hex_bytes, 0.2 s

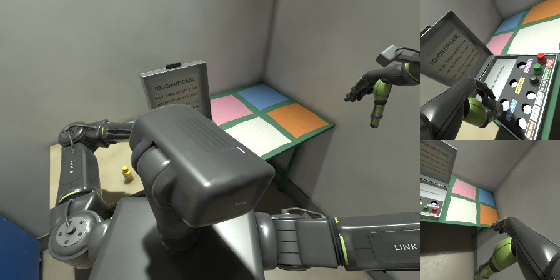R 397 300 441, 0 100 0, 1 0 100, 96, tips 15 -12 123, 21 106 124, 4 106 125, -13 107 122, -28 104 102. L -97 557 537, 0 100 1, -7 1 -100, 18, tips 15 -30 124, 24 -64 125, 6 -62 125, -10 -42 56, -22 -42 51. Base. Camera 1497, 0 68 73, 100 1 0

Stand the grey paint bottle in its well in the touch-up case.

8008008008008008000008008008008008008008008008008008008008008008009EC7C78057F67F37DFF7A800800800800800800800800800800800800800800800800800800
